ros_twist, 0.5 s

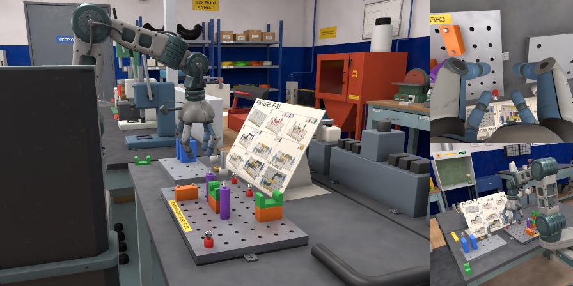R 258 -371 142, 8 -4 -100, 71 -70 9, 58, tips 0 -38 158, 38 0 157, 0 38 157, -38 0 157. Base. Camera -790 -143 401, 94 -25 -22, -26 -96 -1

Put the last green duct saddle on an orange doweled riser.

twist: {linear: {x: 0.279, y: 0.106, z: -0.040}, angular: {x: -0.04, y: -0.10, z: -0.08}}
gripper: {position: 0.058}
thumb: {thumb_x: 0.000, thumb_y: 0.000, thumb_z: 0.000}
index: {index_x: 0.000, index_y: 0.000, index_z: 0.000}
middle: {middle_x: 0.000, middle_y: 0.000, middle_z: 0.000}
ring: {ring_x: 0.000, ring_y: 0.000, ring_z: 0.000}
cmd_vel: {linear: {x: 0.000, y: 0.000}, angular: {z: 0.000}}
